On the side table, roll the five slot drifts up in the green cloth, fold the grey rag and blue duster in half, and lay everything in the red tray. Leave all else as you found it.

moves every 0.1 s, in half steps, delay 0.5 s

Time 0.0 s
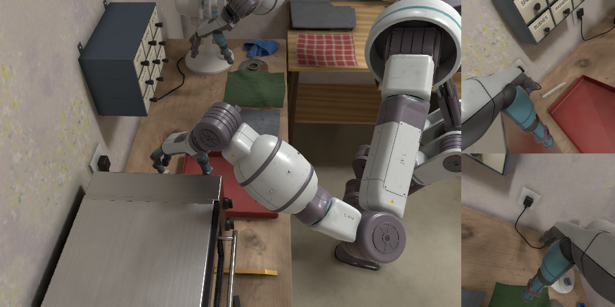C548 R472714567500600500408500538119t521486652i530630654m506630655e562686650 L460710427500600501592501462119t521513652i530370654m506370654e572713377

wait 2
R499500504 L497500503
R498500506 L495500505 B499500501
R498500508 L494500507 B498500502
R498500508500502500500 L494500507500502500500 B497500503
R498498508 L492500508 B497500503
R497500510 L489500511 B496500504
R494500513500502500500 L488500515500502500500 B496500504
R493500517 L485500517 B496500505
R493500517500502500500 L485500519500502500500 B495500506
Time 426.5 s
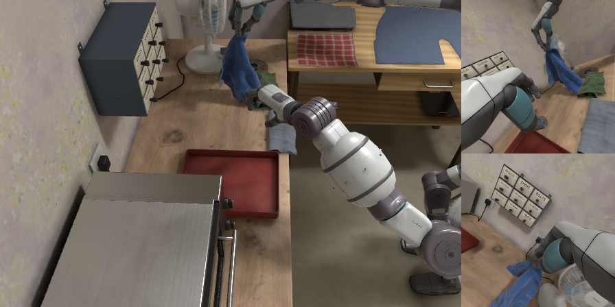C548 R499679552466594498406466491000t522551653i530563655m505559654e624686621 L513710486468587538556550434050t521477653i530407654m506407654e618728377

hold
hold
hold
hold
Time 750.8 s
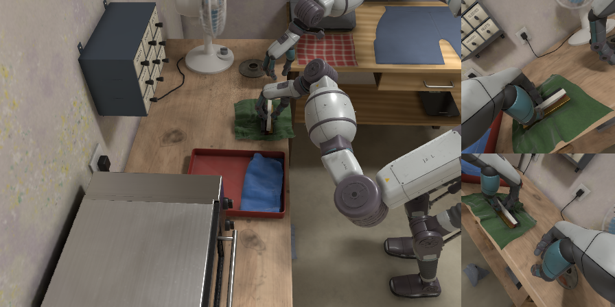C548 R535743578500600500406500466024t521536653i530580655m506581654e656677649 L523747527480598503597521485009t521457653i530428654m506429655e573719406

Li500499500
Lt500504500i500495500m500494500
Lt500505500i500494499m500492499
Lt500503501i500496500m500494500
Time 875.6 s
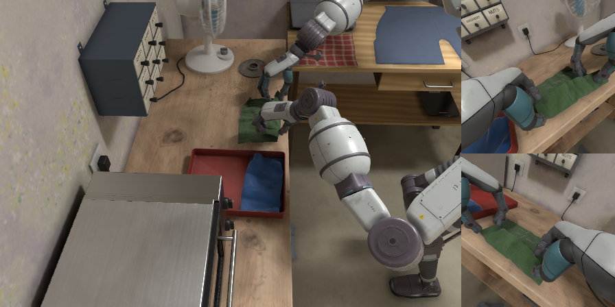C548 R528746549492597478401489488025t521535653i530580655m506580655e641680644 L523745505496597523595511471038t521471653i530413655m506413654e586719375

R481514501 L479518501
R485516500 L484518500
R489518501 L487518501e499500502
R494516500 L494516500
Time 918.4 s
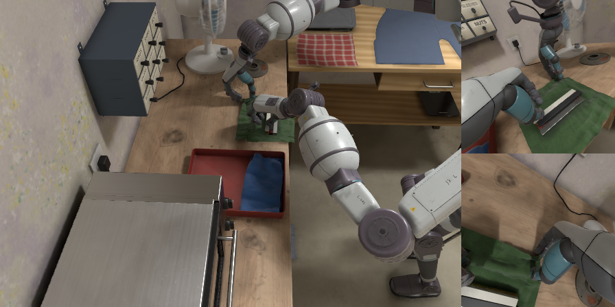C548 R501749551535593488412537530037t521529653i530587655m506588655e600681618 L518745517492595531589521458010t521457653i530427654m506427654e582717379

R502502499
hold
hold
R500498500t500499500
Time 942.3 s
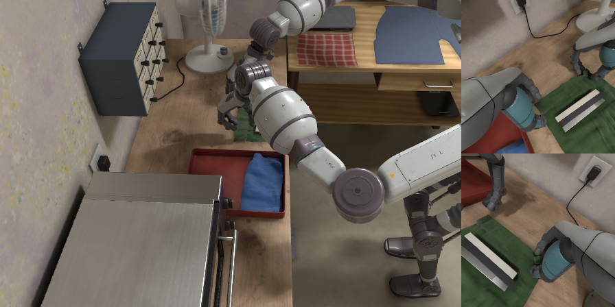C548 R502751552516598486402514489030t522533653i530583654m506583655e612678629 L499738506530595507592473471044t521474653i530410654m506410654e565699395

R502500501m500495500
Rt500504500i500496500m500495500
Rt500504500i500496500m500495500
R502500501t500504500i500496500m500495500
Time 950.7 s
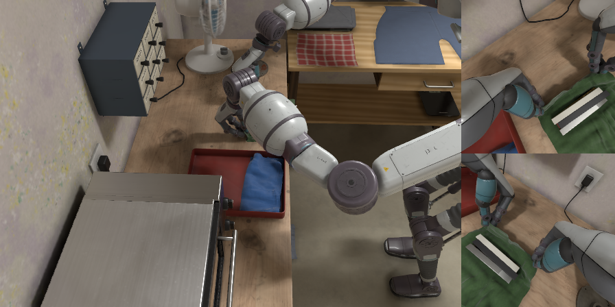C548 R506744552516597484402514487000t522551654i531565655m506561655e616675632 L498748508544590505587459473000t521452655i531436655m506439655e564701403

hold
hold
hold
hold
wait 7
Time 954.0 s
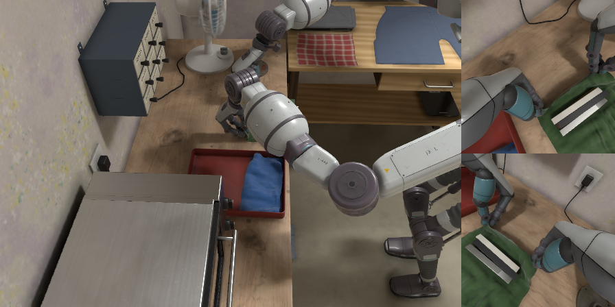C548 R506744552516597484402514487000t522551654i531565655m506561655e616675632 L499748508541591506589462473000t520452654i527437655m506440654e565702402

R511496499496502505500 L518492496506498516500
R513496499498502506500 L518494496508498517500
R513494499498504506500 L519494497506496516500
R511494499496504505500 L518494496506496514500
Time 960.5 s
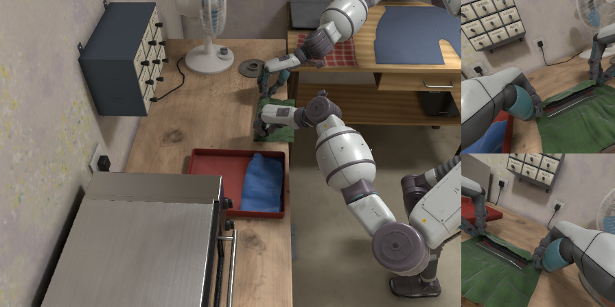C548 R522745551465591476406465501000t521551654i531565655m506561655e646685645 L518746505471591529592535484000t519452654i527438655m506440654e590723373

Le496494499
hold
hold
hold
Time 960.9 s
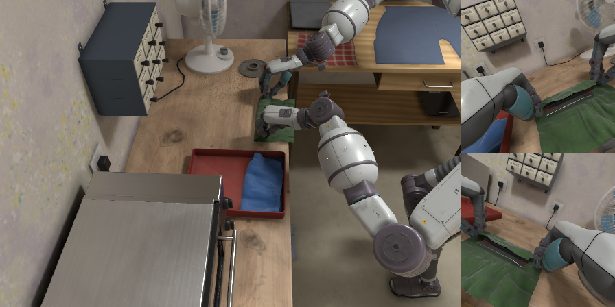C548 R523746551463590477408462502000t521551654i531565655m506561655e647686645 L519747505468590529592537485000t519452654i527438655m506440654e592725373

hold
hold
hold
hold
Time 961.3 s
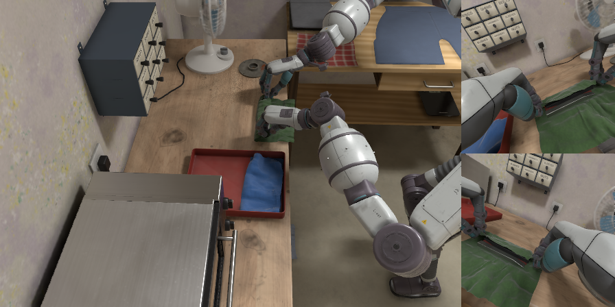C548 R523746551462590477408462502000t521551654i531565655m506561655e647686645 L519747506468590529591538485000t518452654i527438655m506440654e591724373

hold
hold
hold
hold
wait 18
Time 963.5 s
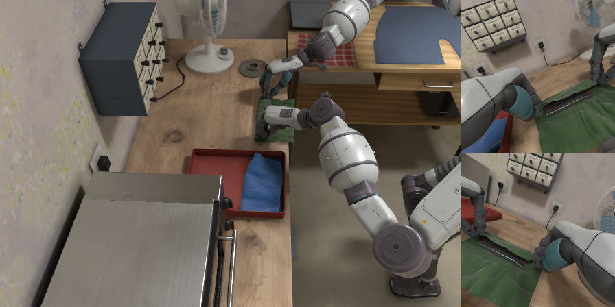C548 R523746551463590477408462502000t521551654i531565655m506561655e647686645 L519747505468590529591538485000t518452654i528438655m506439654e591724373

hold
R500502500499500496500 L501502498501500498500
R502504499500500494500t502514494i498493496m500500498 L503504497500500494500t505484494i502507497m500500498
R501502498500500492500t500493499i499510500m500514500 L503502497500500492500t504504499i502488501m500486500
R501500498499500489500t500478500i499520501m500526501 L502500499499498489500t503520499i502474500m500470502
R502498501499500487500t501473501i500523500m500523501 L502500501497498487500t502525500i500475500m500475501
R504500499500502485500i500517499m500516500 L503500503497498487500t500519501i500481500m500484500
R505500497502502486500t500492500i500508499 L504498501497498489500t500507500i500493500
R505500495501502488500i500502500 L506500502497498489500
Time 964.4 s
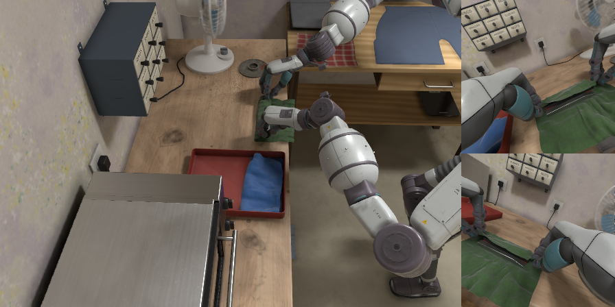C548 R524747551465591477406465502000t521552653i530566655m506562654e646685645 L520747505470591529592535485000t519452653i529437655m506438654e591724373

R505500497500502492500 L506500502498498491500
R505500497500502492500 L506502502498498491500
R505500497502502494500 L505500504498496493500
R503500497502502494500 L505500504497496495500
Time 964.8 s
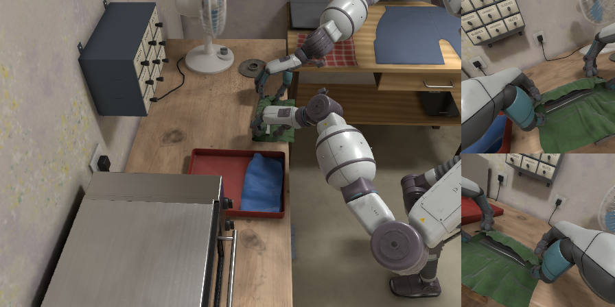C548 R524747551472593476404472503040t522527654i530588655m506587655e645683645 L520747505477593528595528486042t521473653i530412655m505411655e589723374

R505502497502504494500 L508502502499498496500
R505500497501504496500 L506502502499498496500
R507502496501502496500 L506500502499498496500
R507502498501502496500 L506500502499498498500
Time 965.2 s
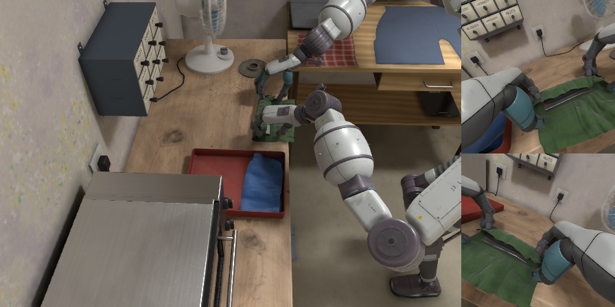C548 R526747550480595477402480504044t522526654i530590655m506590655e642682644 L522748505484595526597520487045t521474653i530410655m505409655e587722376

R506500500499502496500 L506500502499498498500
R504500499 L506500500499500496500e494494500
R504500501501500498500 Le494492498
R504500501501500498500 L502500499501500498500
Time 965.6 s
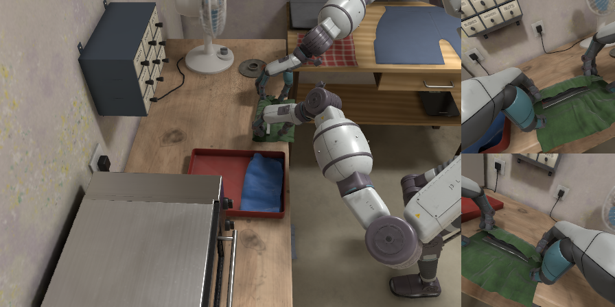C548 R527747549482596478402483506044t522526654i530590655m506590655e641682644 L523748506486596525598517489045t521474653i530410655m505409655e587722378

hold
R501500498
hold
hold
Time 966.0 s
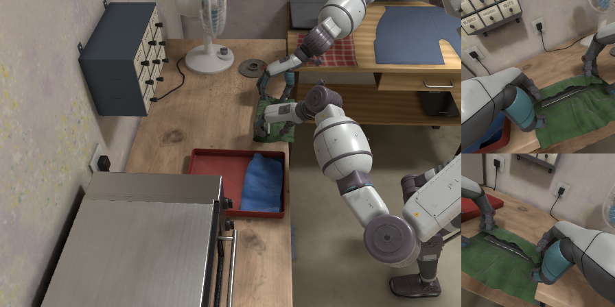C548 R528748549484596478401486507044t522526654i530590655m506590655e641682644 L525748506489596524598514489045t521474653i530410655m505409655e586722378

R502500501i500499500 L502500501499500498500
Rt500497500i500503500m500503500 L506500502t500504501i500496500m500496500
R504500501501500498500t500494500i500507500m500507500 L506500502t500508501i500492500m500493500
R506500500t500490500i500510500m500510500 L506502502499500498500t500510500i500490500m500490500
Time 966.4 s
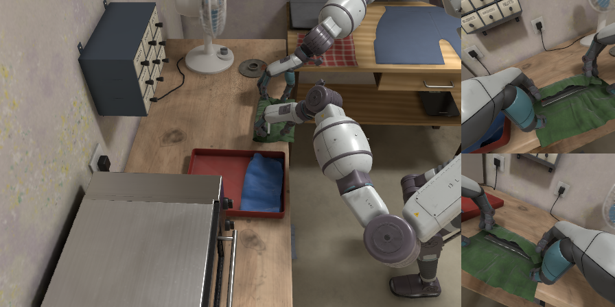C548 R529748549485596478401486507044t522526654i530590655m506590655e641682644 L525748506489596524599514490045t521474653i530410655m505409655e586722378

R506500500501500498500t500489500i500510500m500511500 L506500500t500511500i500489500m500489500
R506500500499500496500t500489500i500511500m500511500 L506500500501500498500t500511500i500489500m500489500
R506500500t500489500i500511500m500511500 L506500500501500498500t500511500i500489500m500489500
R504500499t500489500i500511500m500511500 L506500500t500511500i500489500m500489500
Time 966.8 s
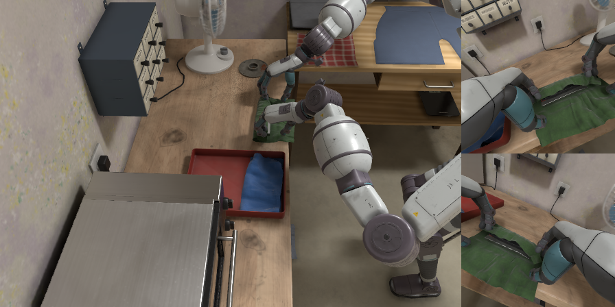C548 R529748549485597478401486507046t521524654i530592655m506592655e641682644 L526748506490597524599513490049t521476653i530408655m505407655e586722378

R506500500501500498500t500488500i500511500m500511500 L506498500499500498500t500512500i500489500m500489500
R506500500t500488500i500510500m500511500 L506500500t500512500i500490500m500489500
R506500500501500498500t500490500i500509500m500509500 L504500499501500498500t500509500i500492500
R506500500 L506500500
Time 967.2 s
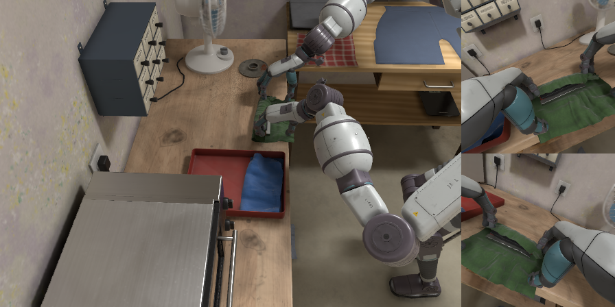C548 R531748549488597478401489507073t521511654i530605655m506605655e641682644 L527748506491597523599511490076t521490654i530394655m505394655e586722378

R506500500 L506498500501500498500
R506500500501500498500e499490502 L506500500
R504500499 L506500500
R504498499 L506500500499500498500
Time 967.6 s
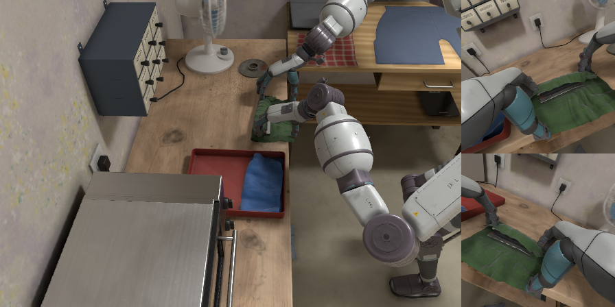C548 R532748549489597478401490507103t521496654i530620655m505619655e642681644 L528748506493597523599510490106t521505654i530379655m505379655e586722378

R506502500499500498500 L507502498
R506500500 L504500499
R506500500 L506500500
R506500500 L506500500
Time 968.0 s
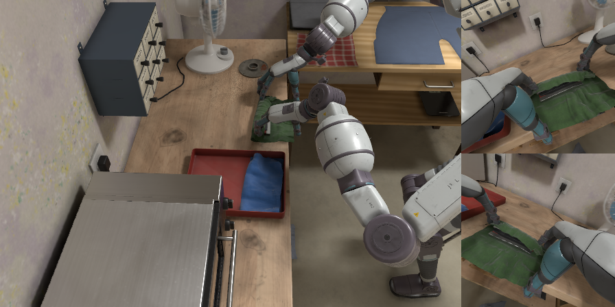C548 R533748549490597479401491507110t521492654i530623655m505623655e642680645 L530748506494597523599509490111t521508654i530376655m505377655e586722378

R506500500501500498500 L506500500501500498500
R506500500 L506500500
R506500500 L506498500
R506500500 L504500499
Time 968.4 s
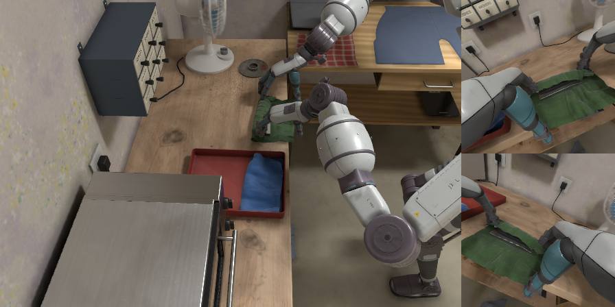C548 R534748548491597478401492507110t521492654i530623655m505623655e643680645 L531748505495597523599508490111t521508654i530376655m505377655e586722378

L504500499
R504500501
R502504501500500506500 L502504501500500506500
R502508499501500513500 L502508501501500513500
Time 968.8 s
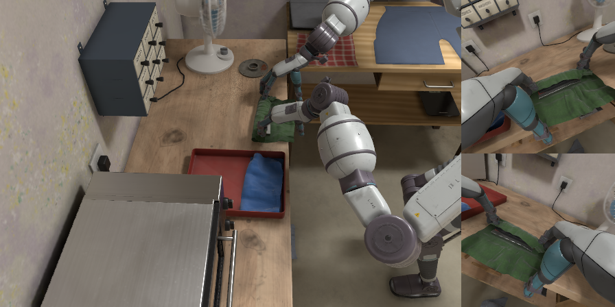C548 R536748548491597478401493507110t521493654i530623655m505623655e643680645 L533748505496597523599507490111t521508654i530376655m505377655e587722378

R504512499501500521500 L506514500503500519500e516510486
R506514500501500525500 L507516498501500525500
R509518498501498527500 L506518500503500528500
R507518498503498528500 L504516501503502528500
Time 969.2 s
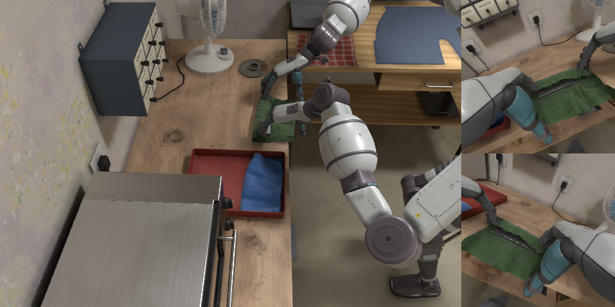C548 R537748548491597478401492507110t521493654i530623655m505623655e644680645 L533748505495597523599507490111t521508654i530376655m505377655e587723378

R504518499501500527500 L504518499503502526500
R502514499500500523500 L502516499502500523500
R502510501501500513500 L502510501
R500504500 L500504500501500504500
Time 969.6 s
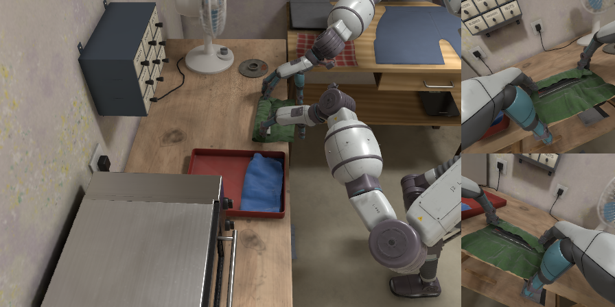C548 R537750548476595479403477507110t521493654i530623655m505623655e649684646 L534751505480595524597523490111t521508654i530376655m505377655e592726375

L500500500
hold
L500500500
hold
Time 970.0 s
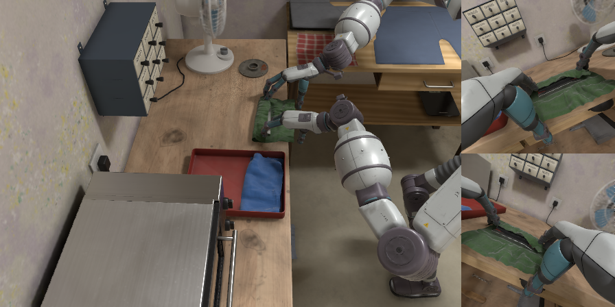C548 R537753548460590480408461506110t521493654i530623655m505623655e653688646 L534753505464590526591539490111t521508654i530376655m505377655e597730373

R500500500499500502500m500499500 Lm501501500
R500502500500500506500t500503500i500496500m500495500 L496502501501500502500t500497500i500504500m501505500
R500502500500500508500t500506500i500493500m500492500 L492504500500500506500t500493500i500507500m500508500
R498502499500500508500t500509500i500491500m500496500 L492504500500500508500t500491500i500509500m500504500e501500498
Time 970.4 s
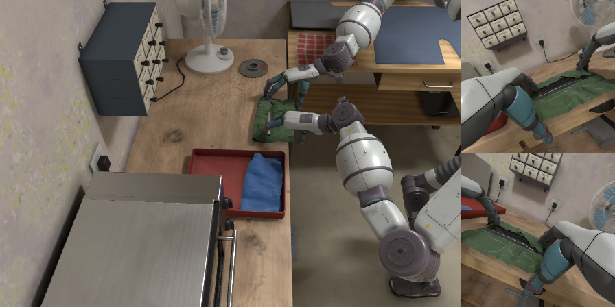C548 R537753548460589481409460506110t521493654i530623655m505623655e653689646 L534754505464589526591540490111t521508654i530376655m505377655e597730373

R496502499500500508500t500508499i500498499m500495499e500504500 L494502500500500508500t500492499i500503499m500505499
R494502500500500506500t500502499i500498499m500496499 L494502500500500506500t500498500i500503500m500504500
R494500500501500504500t500502500i500498500m500496500 L494500500t500501500i500499500m500501500
R496500501t500504500i500495500 L494498500t500495500i500505500m500502500
R496498501t500501500i500498500 L494496500501500498500t501485501i500510501m500505500
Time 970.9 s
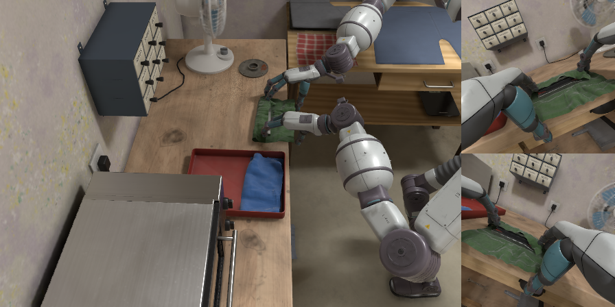C548 R537753548456588480410456506099t521497654i530617655m505617655e654690646 L532754505461588527590543490100t521502654i530382655m506383655e598731373

R496494501499500496500t500504500i500497500m500498500 L496494501500500494500t501478500i500515501m500508500
R496494501499500489500t500499500i500501500m501500500 L498494501499500489500t501483499i500512500m500507500
R496494501500500485500m500501500 L496494501499500487500t500491499i500506499
R496494501500500485500t500498500m500501500 L494494500500500485500t500496499i500502499m500503500
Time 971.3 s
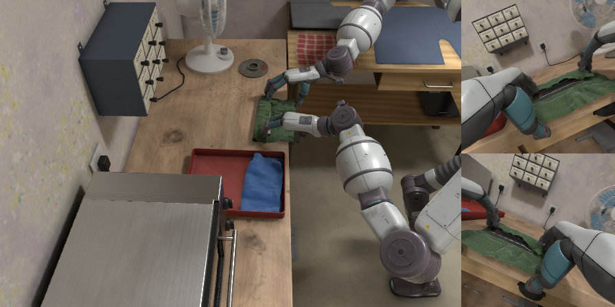C548 R535754548452586481412453506090t521503653i530613655m506613654e654691645 L531754505458587527588546490093t521498654i530385655m506386655e598731373

R498496499499500489500 L494496500499500489500t500496500i500501500m500504500
Lt500495500i500502500m500504500
Lt500496500i500501500
hold
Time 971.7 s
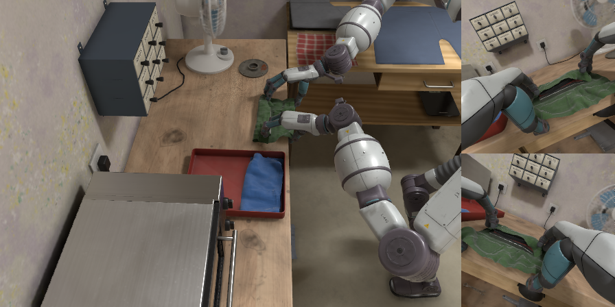C548 R535752548456588480410457507085t521505653i530612655m506612654e652689646 L531753506462589527591541490070t522486654i530397655m506394654e596730373

L498500499t500497500
hold
Lt499498500
hold
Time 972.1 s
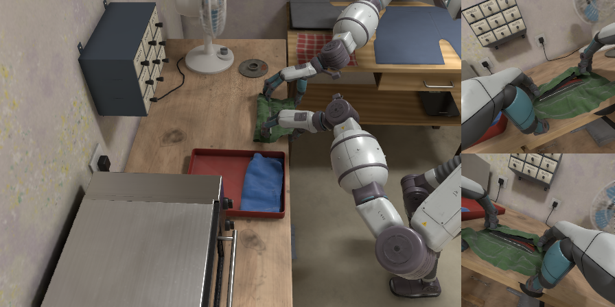C548 R535752548462590480408462507087t521504653i530612655m506612654e651687646 L531752506468591526593536490068t522487654i530399655m506399654e594729374

hold
Li500499500
R500500500
Lt500498500
